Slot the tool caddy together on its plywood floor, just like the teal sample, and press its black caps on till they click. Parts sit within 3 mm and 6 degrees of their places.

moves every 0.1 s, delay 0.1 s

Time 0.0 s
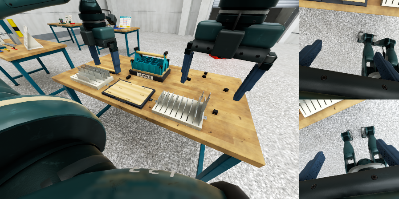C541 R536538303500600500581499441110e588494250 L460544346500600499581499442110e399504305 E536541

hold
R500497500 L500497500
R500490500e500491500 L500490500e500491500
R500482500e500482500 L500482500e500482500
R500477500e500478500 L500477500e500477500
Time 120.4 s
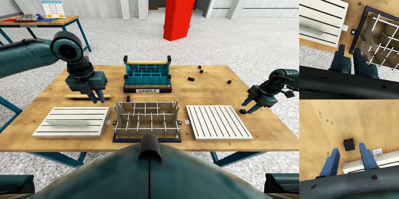C548 R638619337501600499492499400042e628537268 L446584322500600500599500515020e381534284 E500548

L456520492500460501500
L456520492500460501500
L456520493500460500500
L455520493500460500500
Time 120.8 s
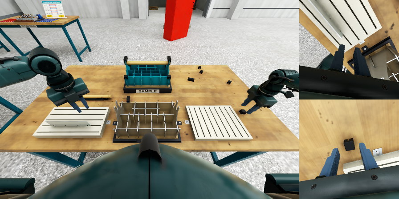C548 R638620337501600499492499400042e628537268 L429592319500600500578500563020e371538267 E500548

L457519493500461500500
L459519493500462500500
L466518494500469500500
L478516496500480500500
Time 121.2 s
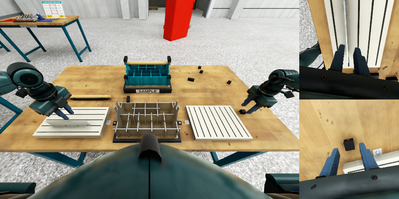C548 R638620337501600499492499400042e628537268 L408601316500600500521500598020e366539253 E500548

L489511498500490501500
L496505500500496501500
hold
hold
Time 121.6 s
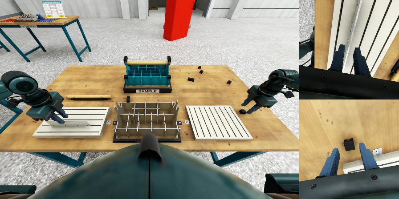C548 R638620337501600499492499400042e628537268 L401606315500600500501500600020e366540249 E500548

L500509500
L500518500
L500521500
L500518500500500500480
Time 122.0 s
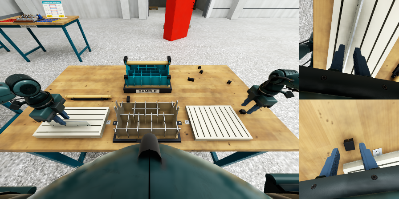C548 R638620337501600499492499400042e628537268 L401610315500600499501501600020e366540250 E500548

L500510499
L500503500
hold
L500498500
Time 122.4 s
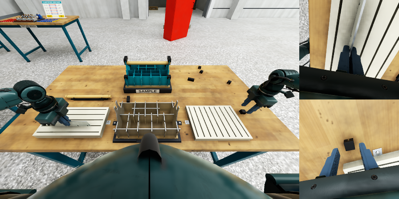C548 R638620337501600499492499400042e628537268 L401615314500600499501501600003e366541251 E500548

L500490500
L500479500500501500500
L502466500500503500500
L507458500500507500500
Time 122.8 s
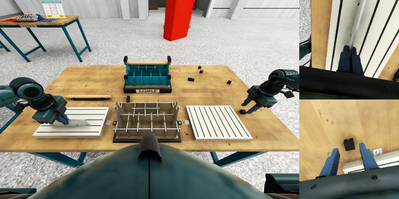C548 R638620337501600499492499400042e628537268 L401611314500600499502501600002e366540250 E500548

L521460500500519500500
L534467499500531500500
L541472499500537500500
L543475499500540500500
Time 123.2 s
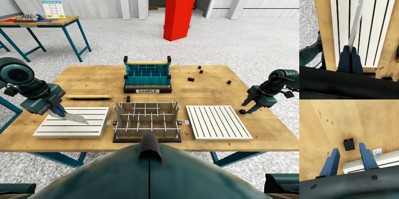C548 R638619337501600499492499400042e628537268 L410594314500600500529500596002e366539252 E500548

L543476499500541500500
L543475500500540500500
Re500501500 L543475500499540500500e515482535
L543476499499540500500
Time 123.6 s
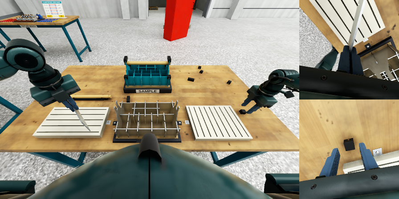C548 R638619337501600499492499400042e628537268 L428583314500600500579500562002e371538266 E500548

L543476499500540500500
L543477499500541499500
L543480500500541499500
L543485499500540500500
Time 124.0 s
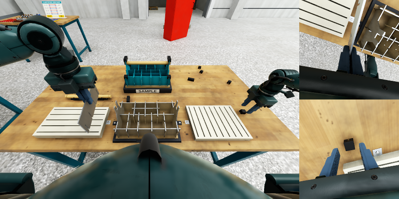C548 R638619337501600499492499400042e628537268 L445574313499600500599501512002e380531282 E500548

L543491499500540500500e532491532
L543495500500540500500e534493530
L543498499500540500500e536495528
L543500499500541500500
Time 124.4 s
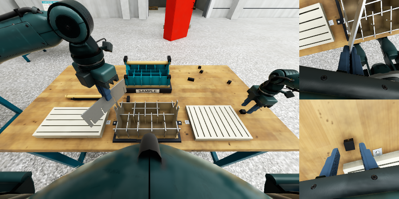C548 R638619337501600499492499400042e628537268 L466568313499600500584500446002e394527297 E500548

L543502499500541499500
L542506499500540499500
L538519499500536500500
L532532499500530500500
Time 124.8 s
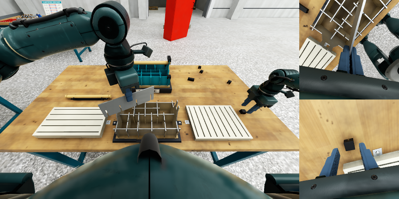C548 R638619337501600499492499400042e628537268 L485569312500600500537500407002e411528307 E500548

L523540500500522499500
L515542500500515499500
L508535500501508500500
L503523500501503500500e502508501
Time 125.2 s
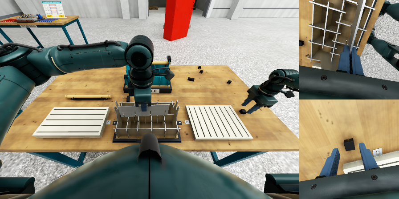C548 R638619337501600499492499400042e628537268 L496585311500600499502499400002e421537311 E500548

Re499497501 L501511500
L500503500
hold
hold
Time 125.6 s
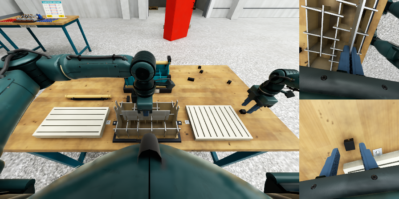C548 R638619337501600499492499400042e628536268 L497591311500600500499500400002e422539311 E500548

L500504500
L499508500
L499511500
L500512499
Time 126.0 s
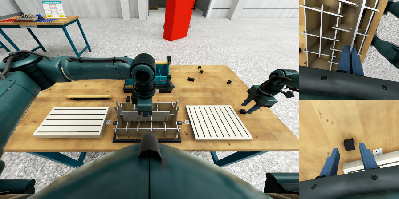C548 R638619337501600499492499400042e628536268 L497593311500600500499500400002e421540311 E500548

L500515499
L500517500
L500518500
L500518500
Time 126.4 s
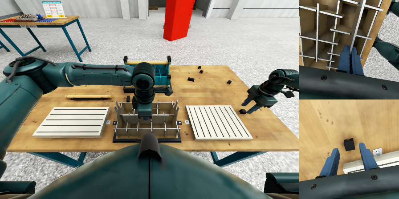C548 R638619337501600499492499400042e628536268 L497600311500600500499500400002e421543311 E500548

L500518500
L500518500
L500517500
L500515499
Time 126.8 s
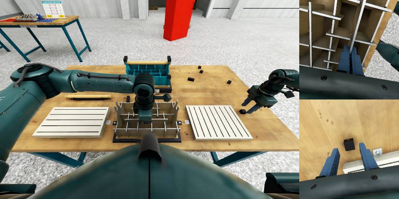C548 R638619337501600499492499400042e628536268 L497608311500600500499500400002e421548311 E500548

L500509500
hold
hold
hold
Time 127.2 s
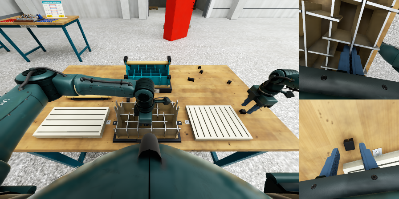C548 R638619337501600499492499400042e628536268 L497612311500600500499500400002e422550311 E500548

L500502500499500500518
hold
hold
hold
hold
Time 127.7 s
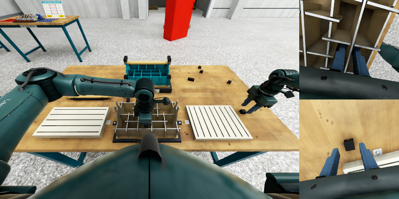C548 R638619337501600499492499400042e628536268 L497612311500600499499499400020e422550310 E500548

hold
L500494500
L500483500
L498471501
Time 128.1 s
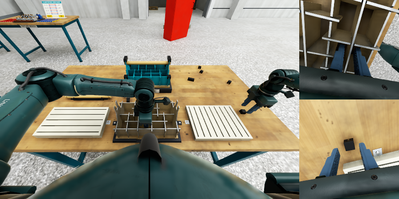C548 R638619337501600499492499400042e628536268 L497611311500600499499499400020e422550310 E500548

L493460503
L484458509500500500525
L471465517
L463471522
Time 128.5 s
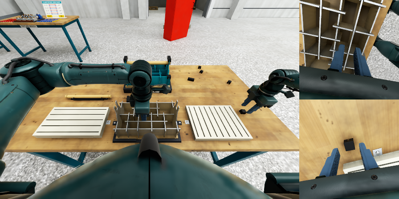C548 R638619337501600499492499400042e627536268 L493596313500600500499500400026e418542310 E500548

L460474524
L459477524e470487484
L457480525e472488483
L456487526
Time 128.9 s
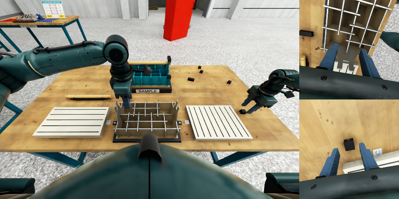C548 R638620337501600499492499400042e627536268 L476584324500600499499499400045e404537304 E500548

L455498526
L455508526
L456516526
L458521525
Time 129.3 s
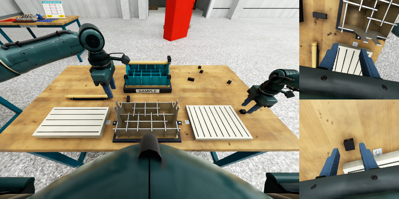C548 R638619337501600499492499400042e628536268 L459581334500600499499499400045e393536297 E500548

L458524524
L459525524e490506490
L459525524
L459525524
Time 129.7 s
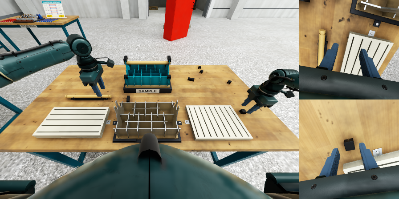C548 R638619337501600499492499400042e628536268 L439592346500600499499499400045e387540291 E500548

L459525524501500500500
L459525524
L459525524
L461524523
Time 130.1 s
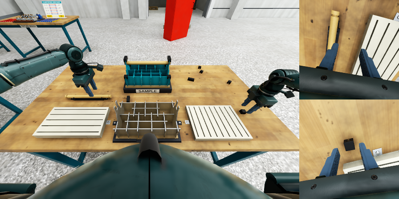C548 R638619337501600499492499400042e628536268 L421603357500600499499499400045e386544290 E500548

L462524523
L468522519
L480519513
L491513507
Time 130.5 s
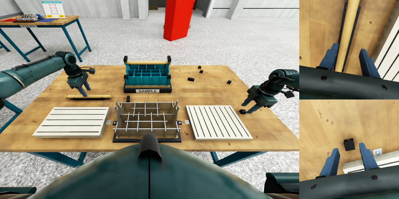C548 R638619337501600499492499400042e628536268 L404614366500600499499499400045e390548293 E500548

hold
L500501501
hold
hold
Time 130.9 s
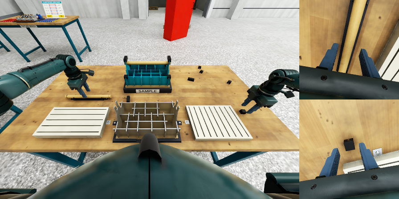C548 R638619337501600499492499400042e628536268 L402617368500600500499500400045e392550294 E500548

L501507500
L501515500e503503503
L500518501
L500515501
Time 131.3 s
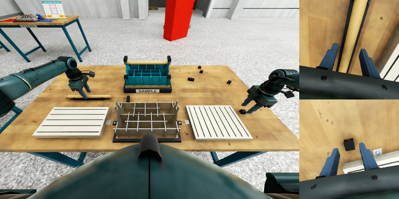C548 R638619337501600499492499400042e628536268 L402620368500600499499499400045e393551295 E500548

L500509500
hold
hold
L500500499500501500460
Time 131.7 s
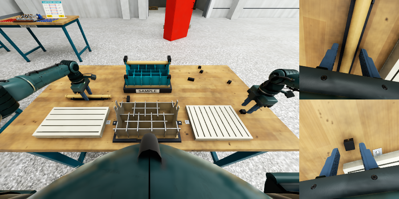C548 R638619337501600499492499400042e628536268 L402624368500600500499500400045e394552295 E500548

L500500499500501500460
L500500500500500500461
hold
hold
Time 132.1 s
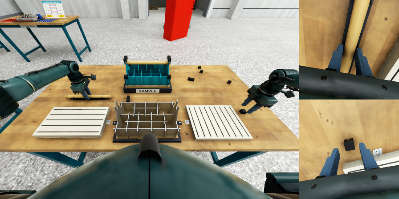C548 R638619337501600499492499400042e628536268 L402624368500600500498500400022e393552295 E500548

hold
L500498500
L500489500
L501477500
L507465497
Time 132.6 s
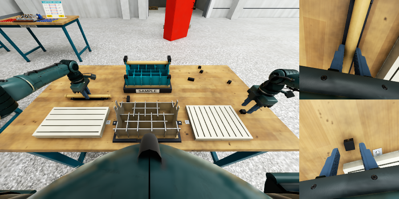C548 R638619336501600499492499400042e628536268 L402623368500600500498500400021e393551295 E500548

L515458493
L528462486
L538471481e491487492
L543476479e495489496
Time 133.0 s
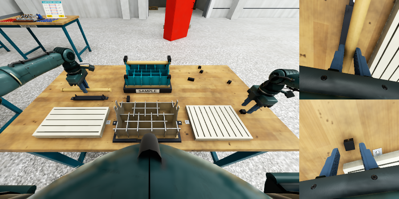C548 R638619337501600499492499400042e628536268 L409607365500600500498500400021e389545292 E500548

L544477479e498489499
L545477478
L545476478
L545476479
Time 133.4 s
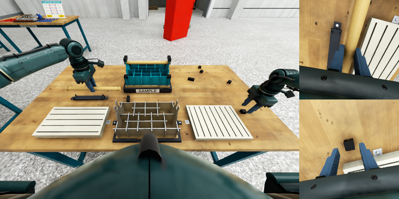C548 R638619336501600499492499400042e628536268 L427596355500600500499500400021e387540291 E500548

L545477479
L545477479
L545477479
L546480478
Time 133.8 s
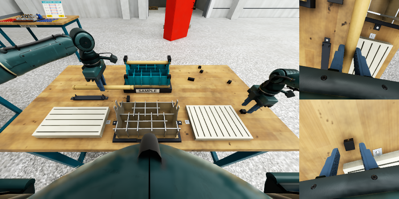C548 R638619337501600499492499400042e628536268 L444587347500600500499500400021e391537295 E500548

L547485477e520490515
L548491477
L548496477
L549499477
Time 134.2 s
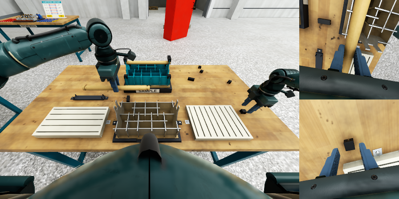C548 R638619337501600499492499400042e628536268 L467579336500600500499500400021e401533302 E500548

L549501477500500500500
L548501477
L544502479e535496513
L531507485
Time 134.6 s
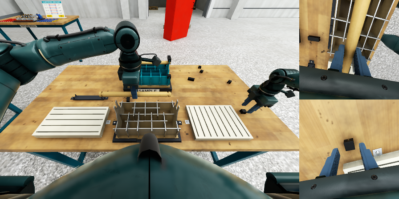C548 R638619337501600499492499400042e628536268 L488579325499600500499500400021e416533309 E500548

L517511492
L507509497
L502503499
hold
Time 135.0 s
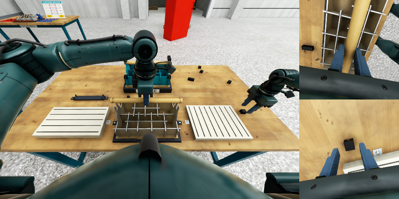C548 R638619337501600499492499400042e628536268 L498583321499600500499500400021e423534312 E500548

hold
L499504501
L499509501
L500512500
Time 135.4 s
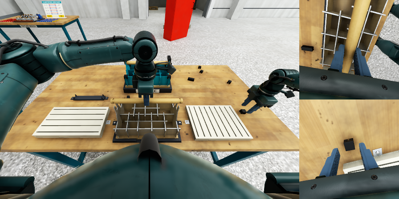C548 R638619337501600499492499400042e628536268 L498583321500600500499500400021e423534312 E500548

L500512500
L500514500
L500516500
L500517500
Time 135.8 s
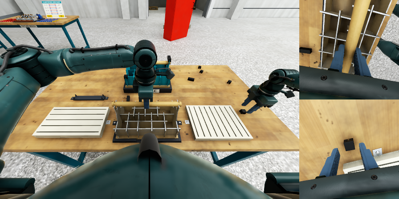C548 R638619337501600499492499400042e628536268 L498589321500600500499500400021e423537312 E500548

L500514500
L500508500
hold
hold
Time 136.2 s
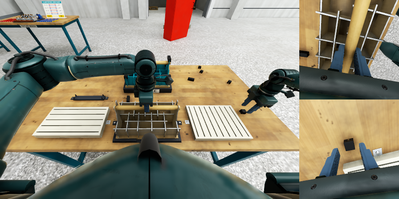C548 R638619337501600499492499400042e628536268 L498594321500600500499500400021e423541312 E500548

L499502500499500500524
hold
L500501500500500500500
hold
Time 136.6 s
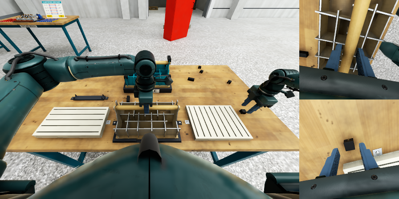C548 R638619337501600499492499400042e628536268 L498595321500600499499499400036e423541312 E500548

hold
L500500500
L500495500
L500485500
L498474503500497500500
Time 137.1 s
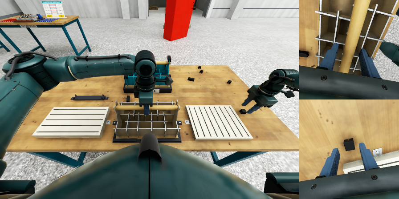C548 R638619337501600499492499400042e628536268 L498594321500600500499500400045e423540312 E500548

L494467508500491500500
L488473516500482500493e491483497
L482490524500473500500
L478505529500468500500
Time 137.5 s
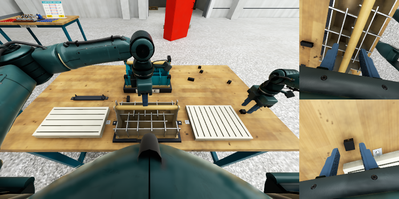C548 R638619337501600499492499400042e628536268 L495582325500600500513500401040e421534311 E500548

L477512530500466500500
L477516530500466500500
L478522530500466500500
L478527530500466500500
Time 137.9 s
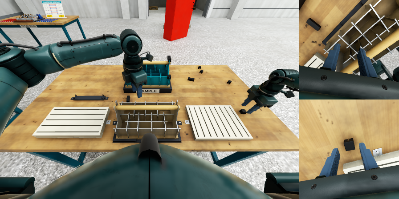C548 R638619337501600499492499400042e628536268 L485586338500600500559500420038e416536310 E500548

L477531530500467500500e495510498
L477533530501467500500
L478534530501466500500
L479535528500468500500
